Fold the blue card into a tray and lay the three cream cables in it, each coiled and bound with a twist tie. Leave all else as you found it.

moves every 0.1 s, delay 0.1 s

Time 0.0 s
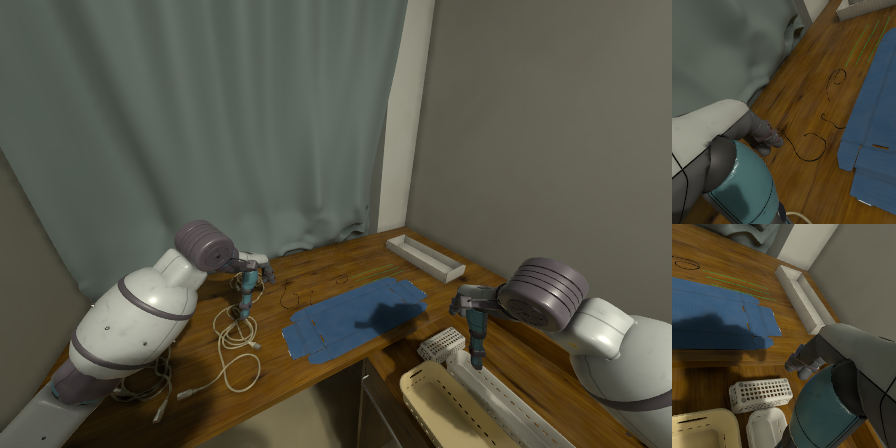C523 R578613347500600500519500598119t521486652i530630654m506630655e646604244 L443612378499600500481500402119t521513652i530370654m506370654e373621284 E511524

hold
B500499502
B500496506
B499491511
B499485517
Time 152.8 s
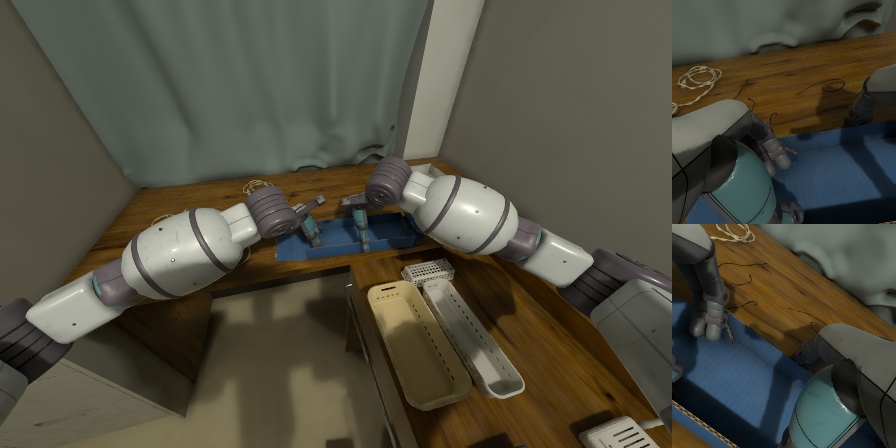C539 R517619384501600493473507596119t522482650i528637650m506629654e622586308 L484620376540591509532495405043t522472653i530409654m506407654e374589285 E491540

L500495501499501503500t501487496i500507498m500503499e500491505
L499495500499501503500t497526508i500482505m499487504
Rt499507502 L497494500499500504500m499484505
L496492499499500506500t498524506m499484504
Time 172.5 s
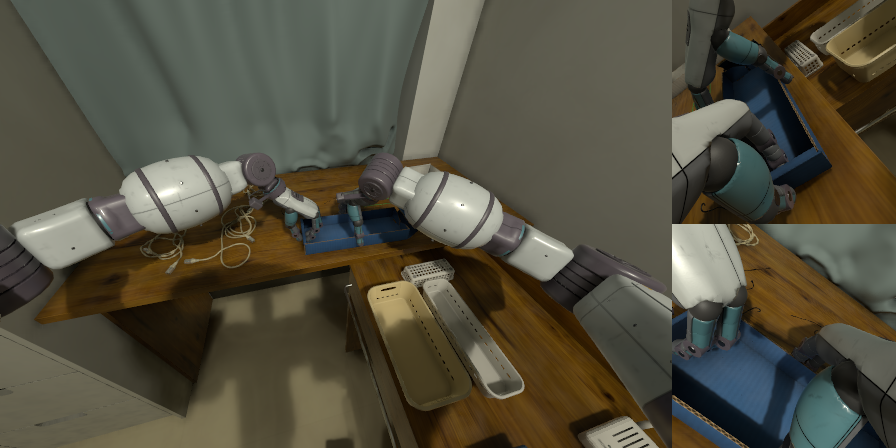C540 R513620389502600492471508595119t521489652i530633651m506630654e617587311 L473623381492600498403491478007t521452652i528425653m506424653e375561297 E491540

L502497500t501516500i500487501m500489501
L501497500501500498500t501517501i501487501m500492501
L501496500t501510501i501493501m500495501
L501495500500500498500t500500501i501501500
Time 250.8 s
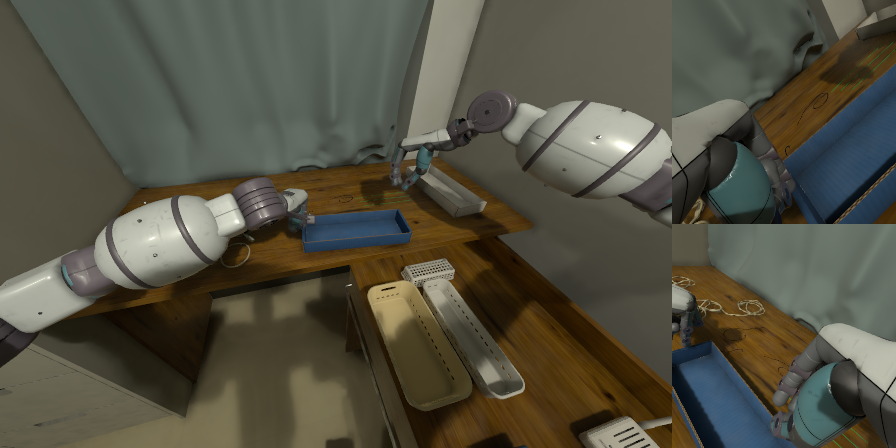C540 R547580394474596491438491578009t521544653i530572655m506573655e648553293 L472611382503597524487524404000t530446600i526441653m509446593e368579285 E491540

R500499499
hold
hold
L501505500
L501509500
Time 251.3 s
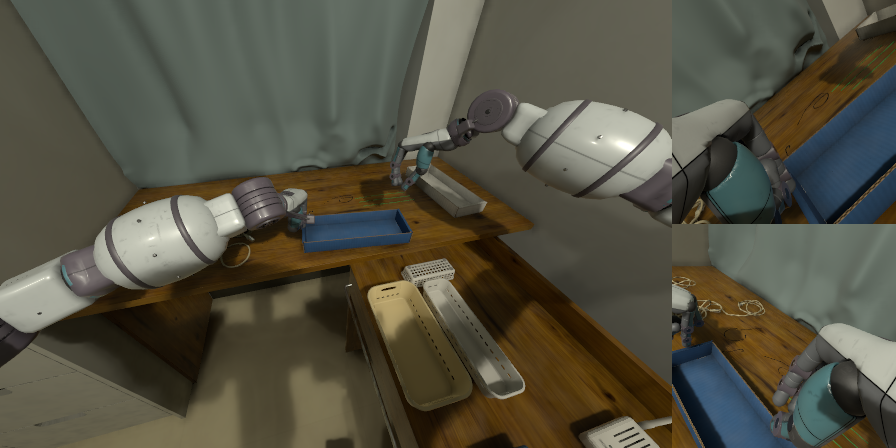C540 R547580394474596491438491578009t521544653i530572655m506573655e649553293 L472611382503597524487524404000t530446600i526441653m509446593e368579285 E491540

L501512500
L500512500
L500517500i499497501
L499520501
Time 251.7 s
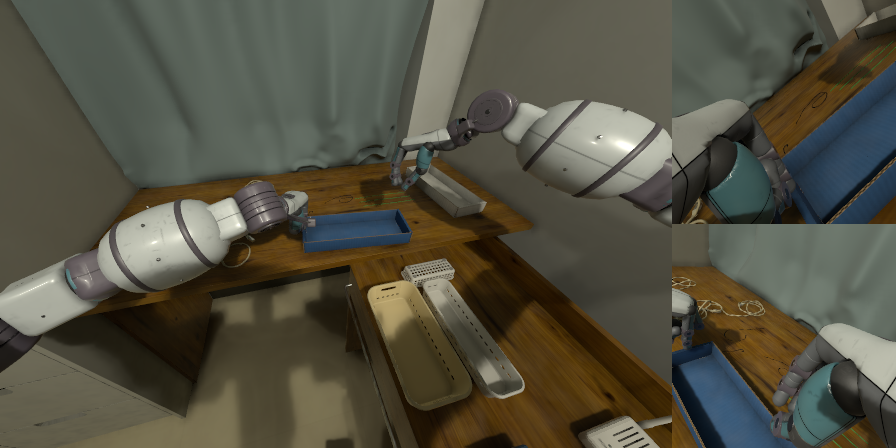C539 R547580394474596491438491578009t521544653i530572655m506573655e648553294 L473613382503597525487525404000t529447600i526441653m509446593e368581285 E491540

L499520501
Li500499500
hold
hold
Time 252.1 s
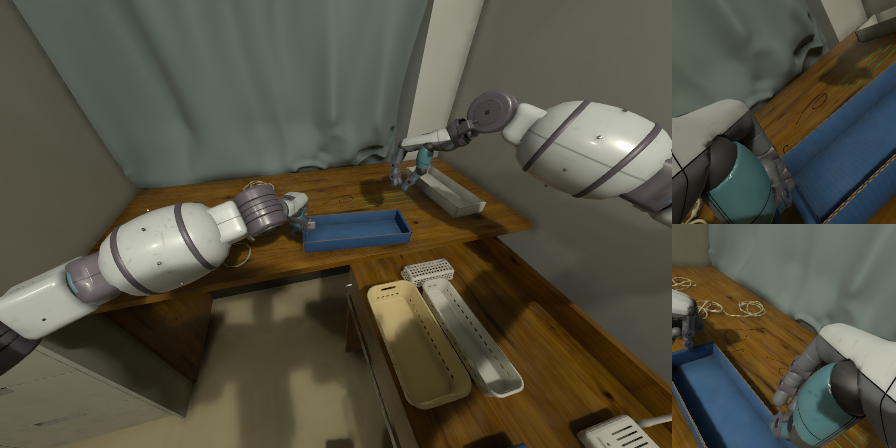C539 R547580394474596491438491578009t521544653i530572655m506573655e648553294 L473613383504596526487527404000t530446600i526439654m509446593e368582285 E491540

L499505502i500498501e500496502
L498491502497499501500e499489505
L495478501497497500500e500485507
R500500500 L492469498497494500500i500501500e500484507
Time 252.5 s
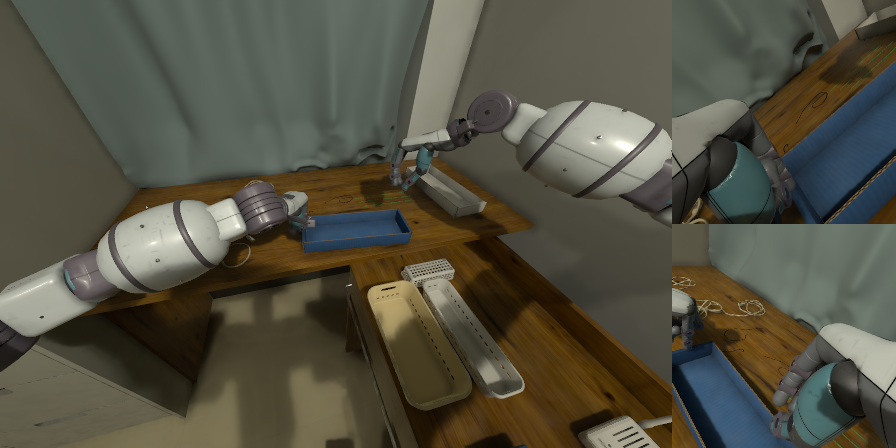C539 R547580394474596491438491578009t521544653i530572655m506573655e649553294 L473613382503597525487525404000t530446600i526440654m509446593e368580285 E491540

L487469496495490500500e501483508
L483473495493486499500e501484508
L479477495492484499500
L478478496492483499500
